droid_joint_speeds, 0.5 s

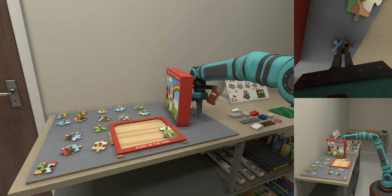R joints -10 17 86 -4 83 141, 796 110 35, -8 -9 -99, 77 -64 -1, 10. Camera -70 429 400, 95 0 -31, 0 -100 1

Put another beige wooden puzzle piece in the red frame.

[0.00, -0.25, 0.05, 0.00, 0.21, 0.04, 1.00]
